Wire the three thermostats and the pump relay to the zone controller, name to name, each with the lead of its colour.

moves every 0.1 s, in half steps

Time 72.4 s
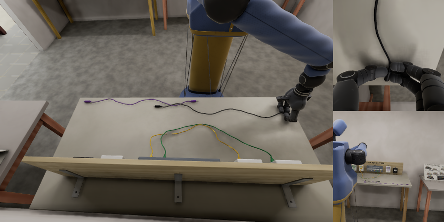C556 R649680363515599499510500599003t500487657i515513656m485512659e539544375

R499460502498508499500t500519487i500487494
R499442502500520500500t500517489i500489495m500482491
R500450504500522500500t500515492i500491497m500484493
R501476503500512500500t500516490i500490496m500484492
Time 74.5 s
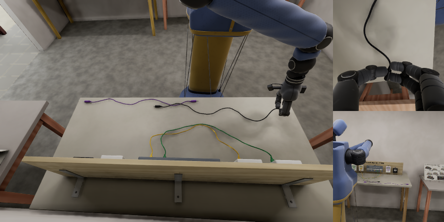C556 R630661357519597482539509592003t500486658i515512658m485512661e518533375

R404472473485526495500t500517489i500489494
R407482472487524496500e410488512
R405488471487526494500t500519487i500487493m500481489e411492514
R405494471489526495500t500516489i500489494m500483491e410498516
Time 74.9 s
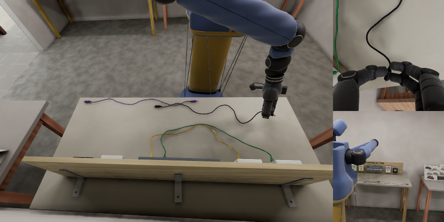C556 R609658350519593469557515581003t500486658i515512658m485512661e498530377

R402496472491524496500t500516490i500490495e411502519
R405496471493524496500e414504521
R405496471495524497500e418504522
R405496471497524496500e419506525
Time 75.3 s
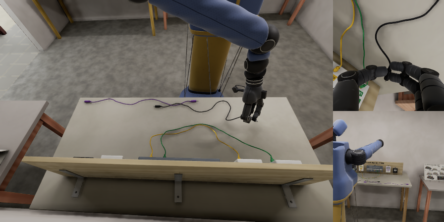C556 R587658343516591462571517569003t500486659i515512659m485511661e479530382

R404496469499524497500e422504527
R406496470501524498500e426504528
R408496471503524499500e432500529
R405496471507524499500e437504529
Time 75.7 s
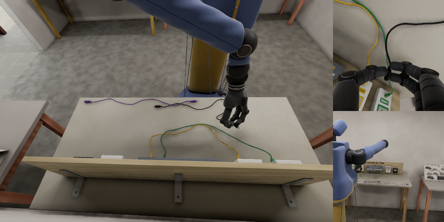C556 R566657336511591461582514555003t500486659i515512659m485511661e463530388

R406494470509524500500e439502530
R402494468512524499500e443502530
R404496469512524499500e448498530
R405494467513524500500
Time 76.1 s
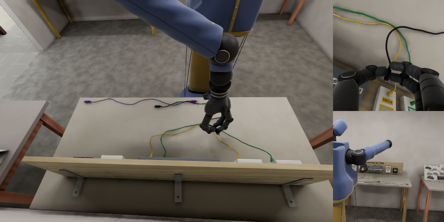C556 R545657329506594467591508540003t500486659i515512659m485511661e450529395

R406494465515524501500
R408498460515524501500
R417504451516524499500e488508505
R429512436518526500500
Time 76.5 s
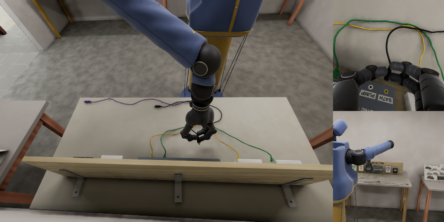C556 R525658319502598479597503524003t500486659i515512659m485511661e444530399

R447516425517524502500t500518489i500489494
R472520433511516501500
R491516449506508501500t500520487i500487493m500481489
R499508475t500522484i500485491m500478487
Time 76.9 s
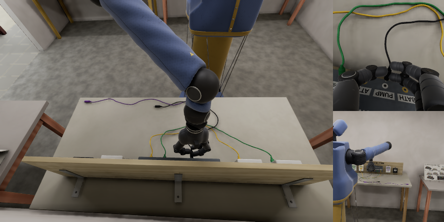C556 R519662305500599488599502514003t500487659i515512659m485512661e451535393

R502500496499502502500t500519487i500487493m500481489
Rt500516489i500489494m500483491
hold
hold
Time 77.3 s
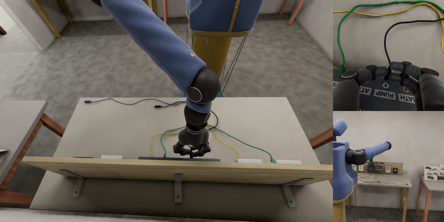C556 R519662306499599487599502513003t500487659i515512659m485512661e452535393

hold
R504498500
R504498500
hold
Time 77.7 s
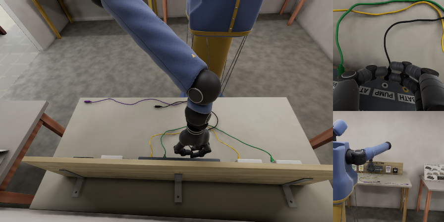C556 R519662305499599487599502513003t500487659i515512659m485512661e452535392

hold
R502494492498500499500
R502494481
R503496484
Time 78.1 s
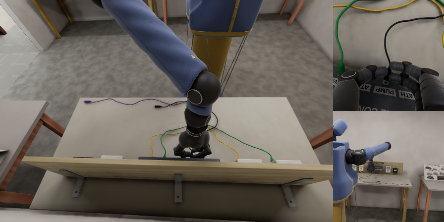C556 R519662302500599486599502513003t500487659i515512659m485512661e453536392

R504498491
R502496492
R502494492e509500495
Rt500519487i500487493m500481489e509498495
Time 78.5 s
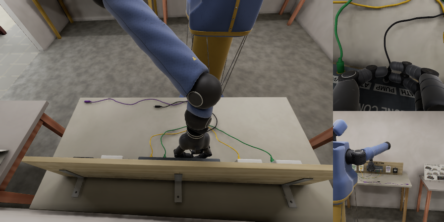C556 R519662301500599486599502513003t500487659i515512659m485512661e454536391

Rt500521486i500486492m500479488
Rt500523483i500484490m500477486
hold
R502498496
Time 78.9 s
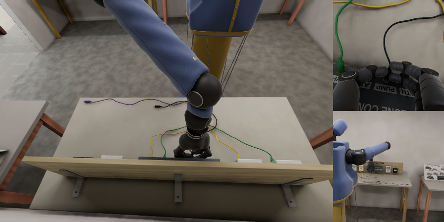C556 R519662301500599486599502513002t500487659i515512659m485512661e455535391

R502498492i500484491
R503496486
R502496481
R503496479
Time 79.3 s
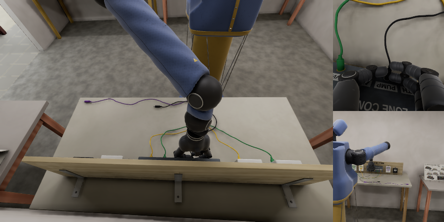C556 R519662299500599487599502513002t500487659i515512659m485512661e456536390

R503496486
hold
hold
R502496496
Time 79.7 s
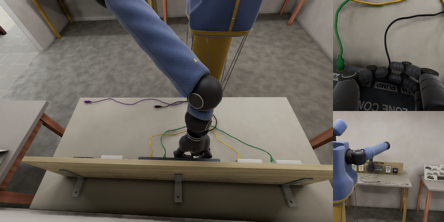C556 R519662299500599486599502513002t500487659i515512659m485512661e456536390

R503496504
R502496505
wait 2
Rt500520485i500486492m500480488
R504496502t500510492i500494496m500491493
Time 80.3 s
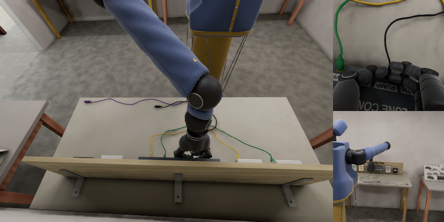C556 R519662300500599486599502513003t500487659i515512659m485512661e455536391

Rt500497498i500504500m500503497
Rt500492500i500507501m500508499
Rt500492500i500507501m500509499
Ri500507502m500507501
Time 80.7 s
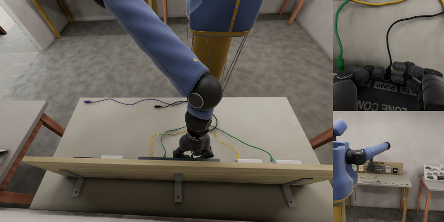C556 R519662300500599486599502513017t500479659i515519659m485519659e455536391

Rt500498500i500503501m500503501
Ri500500501
Rt500501500i500499500m500499500
R501496503m500499500
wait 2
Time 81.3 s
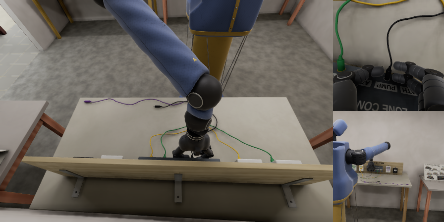C556 R519662300500599486599502513018t500479658i515520660m485520660e455536391

hold
R502480523497500501500
R504464546496504500500
R505458558490516497500
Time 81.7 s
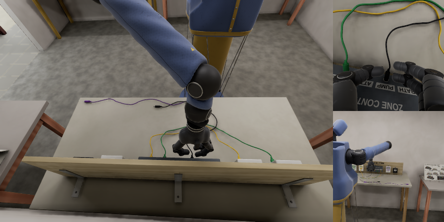C556 R519657306499599483599502510018t500479658i515520660m485520660e451533394

R502464559486526497500e447486536
R495472560482530496500e446492538
R489482564483532494500e439500544
R480492564484532492500
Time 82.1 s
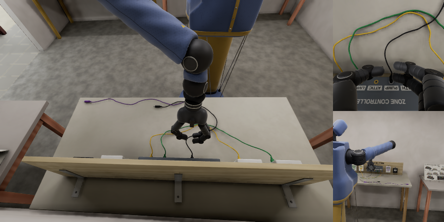C556 R517652319498596471599498487018t500479658i515520660m485520660e438531403

R475496561485532490500
R471500564486532489500
R468502565487532489500
R468504567490532488500e444514551
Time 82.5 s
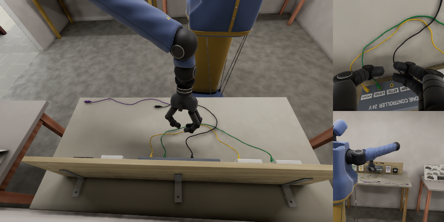C556 R510653332497592461592487464018t500479658i515520660m485520660e425534413

R466506566493534488500
R464506565495534487500
R464506565499534488500
R464506565503536490500
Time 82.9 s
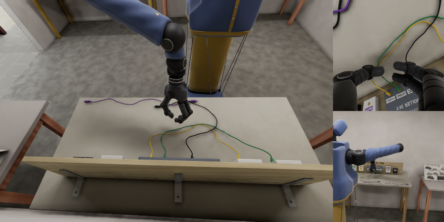C556 R501654346496591459578478442018t500479658i515520660m485520660e414537424

R465506563507536490500e473502533
R467506559511534492500
R465504559512534493500
R466504557516534494500
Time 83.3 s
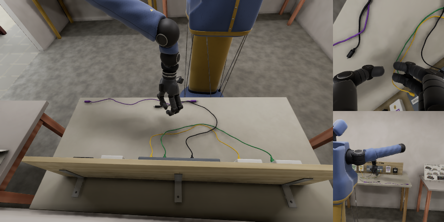C556 R494656357493594466561477424018t500479658i515520660m485520660e409537430

R467504555518532495500
R469504554519532498500
R472504553520532501500e504474500
R473504551520532501500e511460496
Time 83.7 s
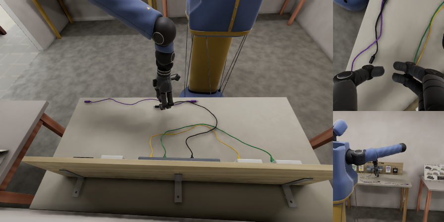C556 R485658371488598483537488408018t500479658i515520660m485520660e408535433

R475502548519532502500e509474495
R478502540519526502500e504490497
R482500531514520503500e506484496
R489498517508510502500e505486498
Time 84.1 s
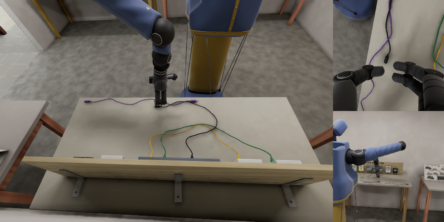C556 R480659379485599495521499402018t500479658i515520660m485520660e409530432

hold
R504498502502500501500
hold
R502502501500502500500t500498500i500501500m500502500
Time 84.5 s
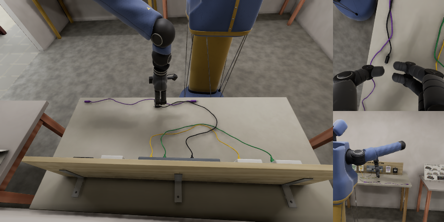C556 R480659379484599497520500402018t500479658i515520660m485520660e410529432

R501524503500510500500
R502550505500520500500
R503566504500526500500
R502570501499526502500e509542478
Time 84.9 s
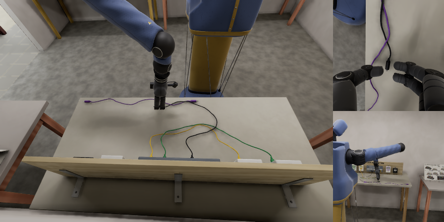C556 R480671379484599500504501400022t500477659i515521660m485521660e411535429

R502558501499518502500e510534480
R504540502e502526492
R503526504
R503518504
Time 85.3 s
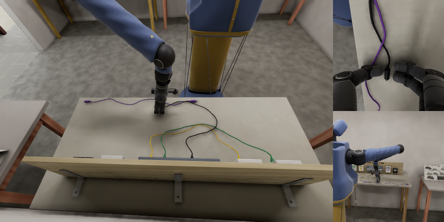C556 R480679379484599500498500400021t500477658i515520658m485521660e412540425

R503512504
R502510505500500500500i500502503
Rt500500501i500502504
Ri500503504
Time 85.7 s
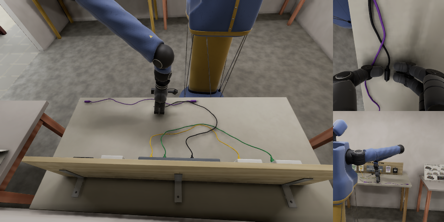C556 R480679379485599500498500400021t500477658i515520657m485521660e412541426

Rt500504501i500500504m500496500
R503510504i500498503m500495500
Rt500504501m500495500
R502510505t500503501m500495500
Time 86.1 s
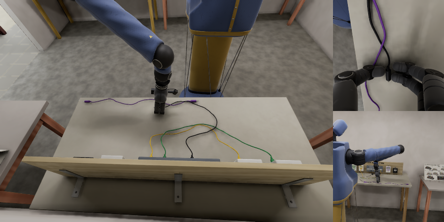C556 R480679379485599500498499400013t500482657i515518657m485517660e412541426

Ri500498503m500495500
Rt500502501m500495500
Rt500497501m500500499
Ri500498503m500501500
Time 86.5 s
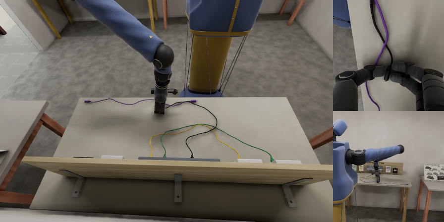C556 R480679379485599500498499400010t500482657i515517657m485514660e412541426

hold
Rt500499501i500503503m500499500
Rt500507497i500498500m500493496
Rt500515492i500491497m500486492
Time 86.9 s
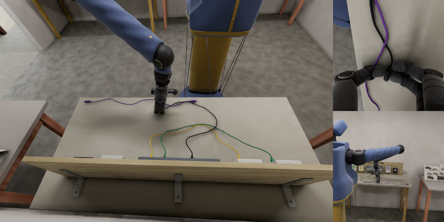C556 R480680379485599499498499400008t500484656i515517656m485512659e412541426

Rt500521487i500485494m500482489
Rt500519488
R502504505t500518489i500487496m500483491
R502490505t500519489
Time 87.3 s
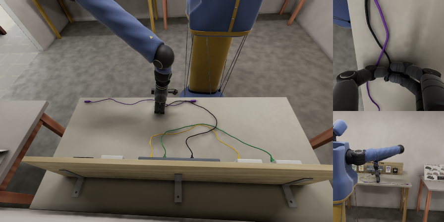C556 R480679379485599500498500400004t500486656i515513656m485512658e412541426

R502472505502498501500m500482491
R503450504502486501500i500487494m500482491
R504442502499476502500t500516490i500489495m500484492e492464516
R504460502499482502500t500514491i500490496m500485493
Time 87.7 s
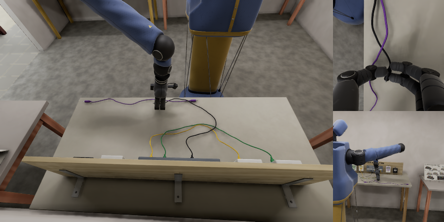C556 R480670380484599498509500400003t500486657i515513658m485512659e411536428

hold
Rt500515491
hold
hold
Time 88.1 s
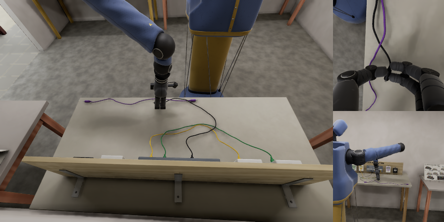C556 R480670379484599499510500401003t500486658i515513658m485512660e411535428

hold
R488486492494490499500
R472476480487480498500
R459472474485474499500t500516489i500488494m500484491
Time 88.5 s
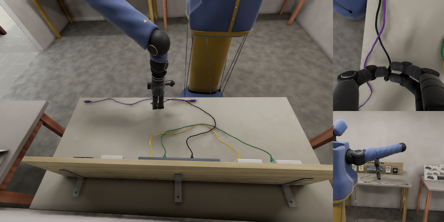C556 R477668377485599493518496402003t500486658i515513658m485512660e407534433

R455470469484470501500t500515490i500489494m500484492
R452472466483468503500t500516489
R451474463484468506500t500519488i500487493m500482490e463502562
R450476462485468508500t500521486i500485492m500480489e467504558
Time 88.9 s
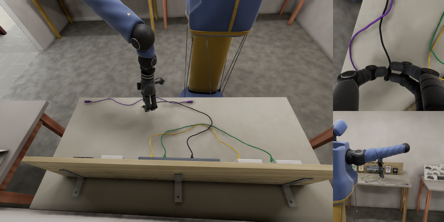C556 R465662368487596477543485411003t500486658i515512658m485512660e399534446

R448478461486468511500t500522485i500484491m500479488
R446484460487468514500e471530550
R444486459490468515500e473536547
R442490459493468514500e479528539
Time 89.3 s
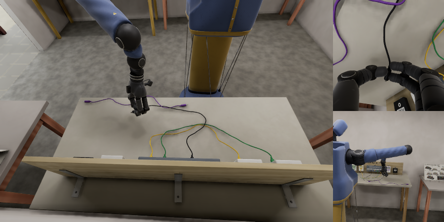C556 R453659358485593466565484426003t500486658i515512658m485511660e393538456

R441492456497468516500e489510523
R442492454498470517500
R443492452501470516500
R442494454506468516500
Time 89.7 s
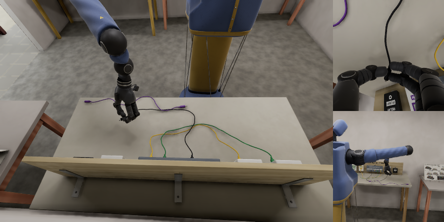C556 R439658347482591463582493443003t500486658i515512658m485511660e392539459

R442494454508468515500
R440492453509468513500e507492486
R442492454513468511500e511490478
R444492455514468509500e512496475
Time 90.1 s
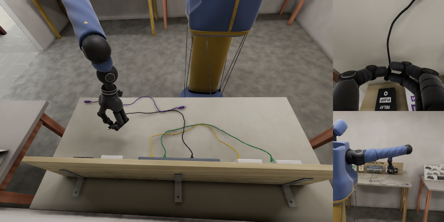C556 R426657337483593467593504464003t500486658i515512658m485511660e394537456

R445494453514470507500e511514472
R449496450516470503500e517516461
R451500450518470500500
R457502446517470497500
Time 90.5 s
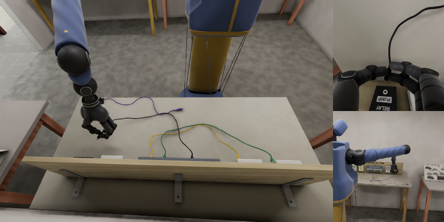C556 R415658325489596476599508488003t500486658i515512658m485511660e398538448

R465504443517470497500
R474510443516470494500
R482512442514470494500
R490512448509480495500
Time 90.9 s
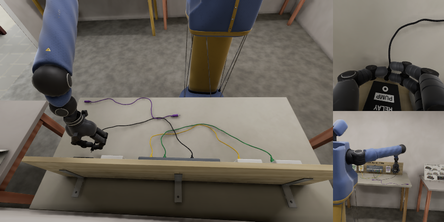C556 R409661312498599486599503511003t500486658i515512658m485511660e408539431

R497510461505490498500
R501504480t500521485i500485492m500480488
R502498496t500519487i500487493m500481490
Rt500516490i500489495m500484492
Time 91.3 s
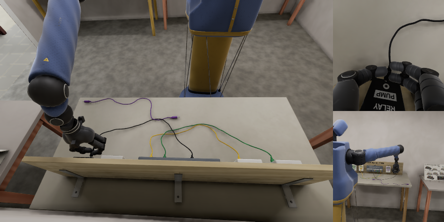C556 R409663309499599488599502513003t500486659i515512659m485511661e413541424

hold
Rt500517489i500489494m500484491
hold
R505496498
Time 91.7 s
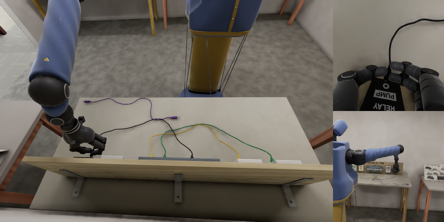C556 R409663308499599488599502513003t500486659i515512659m485511661e413541424

R509492491498500499500
R510492489
R506494492
R504496493
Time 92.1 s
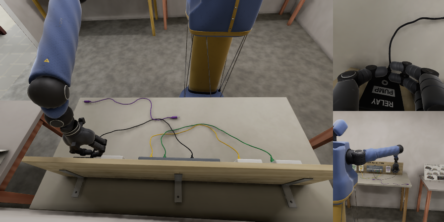C556 R410662306500599487599502513003t500486659i515512659m485511661e414541423

R501496494
R501496494e516504481
R501494494
R504494493t500518488i500487493m500483490
